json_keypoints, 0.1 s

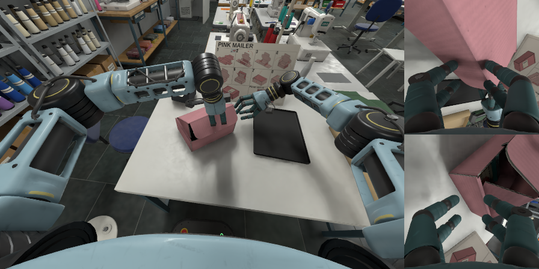R 602 -148 890, -7 74 -66, -6 66 75, 36, tips 18 -26 131, 19 26 131, -19 25 131, -19 -26 131. L 502 -38 962, 34 -21 -92, 94 12 32, 40, tips 18 28 131, 19 -29 131, -19 -28 131, -19 29 131. Base. Head 3 53. Camera 128 3 1332, 60 3 -80, 6 -100 0
{"right": {"points": [610.0, -237.2, 969.6, 603.4, -166.3, 869.0, 600.3, -129.3, 910.8], "thumb": [18.4, -26.2, 131.3], "index": [18.6, 25.9, 131.3], "middle": [-18.6, 25.5, 131.0], "ring": [-18.6, -25.9, 131.1]}, "left": {"points": [461.8, -12.9, 1072.6, 530.3, -34.9, 971.9, 473.8, -41.8, 952.9], "thumb": [18.4, 27.7, 131.4], "index": [18.6, -28.6, 130.8], "middle": [-18.6, -27.5, 130.9], "ring": [-18.6, 28.7, 131.1]}, "base": [0.0, 0.0, 0.000], "head": [0.056, 0.924]}

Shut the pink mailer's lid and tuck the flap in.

{"right": {"points": [615.1, -217.2, 962.2, 609.4, -146.5, 861.4, 606.2, -109.5, 903.1], "index": [18.6, 25.6, 131.4], "middle": [-18.6, 25.0, 130.8], "ring": [-18.6, -26.1, 131.2]}, "left": {"points": [462.5, -12.6, 1071.7, 528.9, -34.8, 970.3, 475.9, -41.4, 952.6], "thumb": [18.4, 24.9, 130.4], "index": [18.6, -28.0, 130.4], "middle": [-18.6, -28.2, 130.9], "ring": [-18.6, 31.4, 131.6]}, "base": [0.1, 0.0, 0.000], "head": [0.057, 0.921]}
